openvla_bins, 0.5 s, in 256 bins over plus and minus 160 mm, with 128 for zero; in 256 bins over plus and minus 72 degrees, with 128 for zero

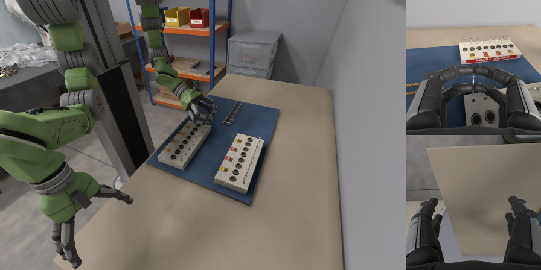R -235 205 424, 19 79 58, 45 -60 67, 126, tips 18 -74 147, 18 74 147, -18 74 147, -18 -74 147. L 37 -63 720, 72 68 -12, -60 53 -60, 0, tips 18 6 130, 18 -6 130, -18 -7 131, -18 7 131. Base. Camera 516, -3 -75 -66

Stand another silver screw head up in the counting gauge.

128 128 128 128 128 128 255 128 128 128 128 128 128 128 128 128 128 128 128 97 148 110 109 149 112 0 128 128 128 128 128 128 128 128 128 128 128 128 128 128 128
